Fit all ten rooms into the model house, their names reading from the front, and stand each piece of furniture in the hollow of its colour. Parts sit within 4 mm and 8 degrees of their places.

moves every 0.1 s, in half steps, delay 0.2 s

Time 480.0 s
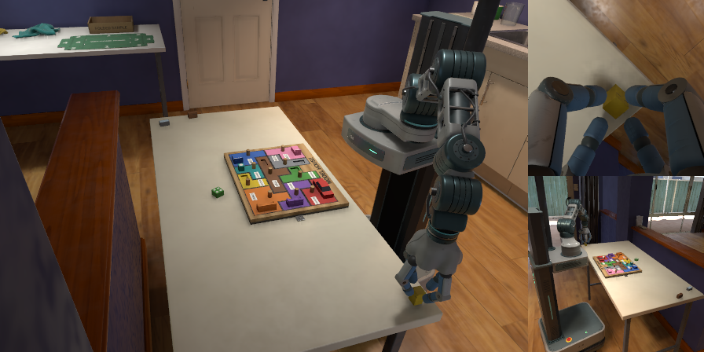C534 R599670396500600500526500404035t500473657i527500658m500527657r473500657e612566455

Rt500504500i494500500m500495500r505500500
Rt500504500i494500500m500495500r505500500
Rt500504500i494500500m500495500r505500500
Rt500504500i499500500m500498500r501500500
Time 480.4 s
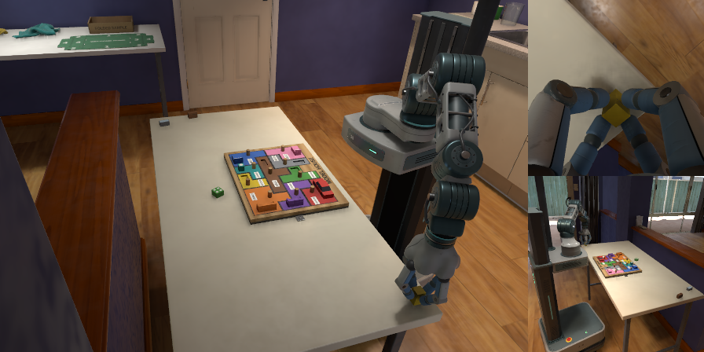C534 R599672396500600500526500404023t500478657i520500658m500520657r480500658e612567455

Rt500501500i498500499r502500499
Rt500503498i491500496m500493496r508500496
R500498500t500506496i485500493m500487493r514500493
R500482500t500509495i482500491m500484491r517500491e507496507
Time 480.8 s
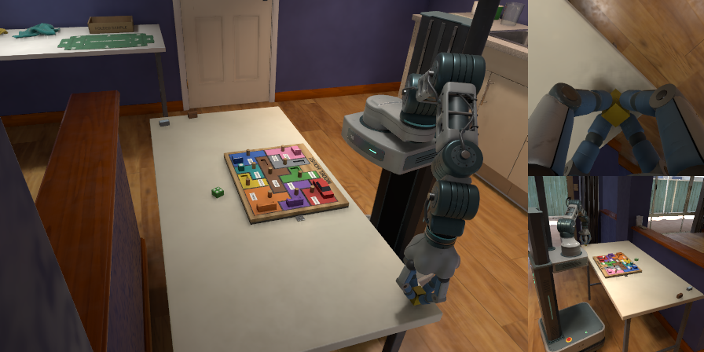C534 R599672396500600500526500404019t500481658i519500658m500519658r481500658e612567455

R498462502i483500491m500485492
R495438508r516500492
R484422517m500485493
R462428543
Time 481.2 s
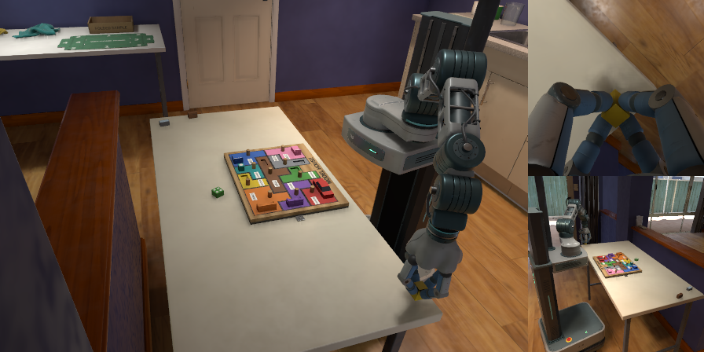C534 R599665396500600500526500404017t500482656i517500658m500518657r482500657e613563457

R444448567
R430470580
R426486583
R426496583e476474546
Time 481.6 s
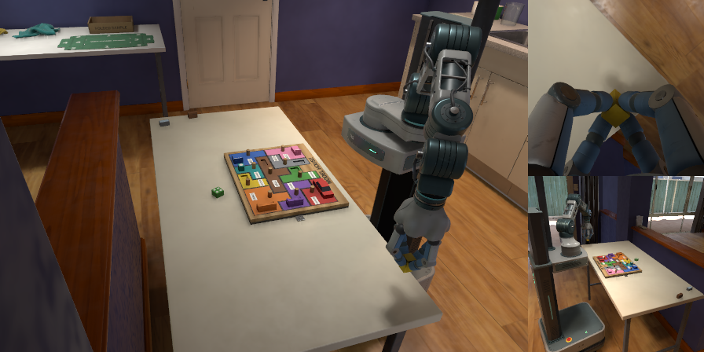C534 R590654406500600499526499404017t500482656i517500658m500518657r482500657e611555465

R428500586
R428500586
R426500585
R426500585
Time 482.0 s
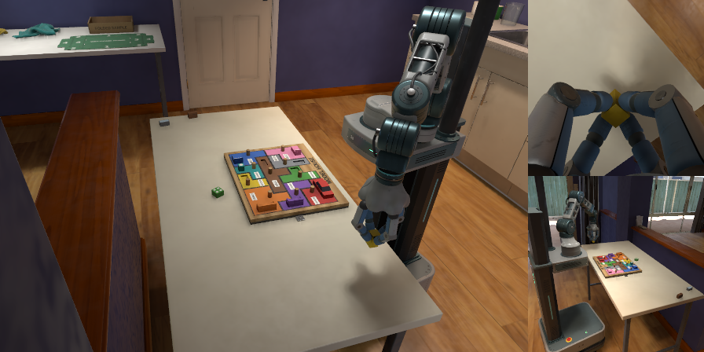C534 R572653426500600499526499404017t500482656i517500658m500518657r482500657e603547477

R428500584
R426500583
R426500583500498502500
R426500585
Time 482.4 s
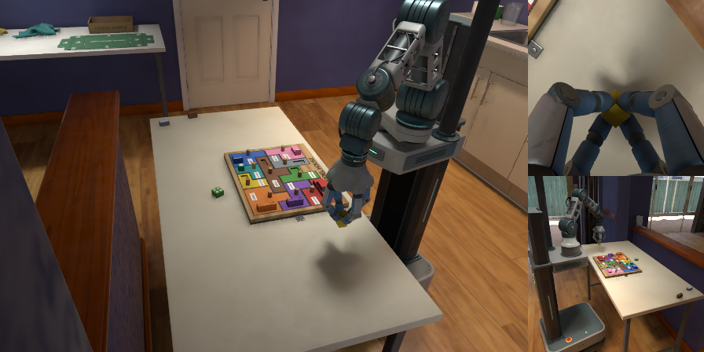C534 R557653444500600500526499404017t500482656i517500658m500518657r482500657e596543485

R426498585e465500529
R426500585502500500500
R428500584
R426500585
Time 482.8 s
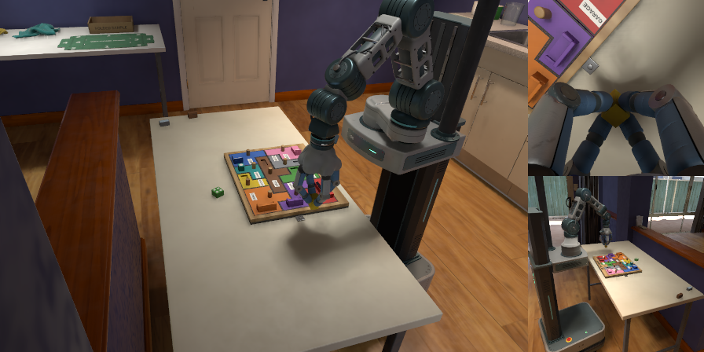C534 R541653462500600499527499404017t500482656i517500658m500518657r482500657e588542492

R426500585
R428498586
R426500583
R426500583
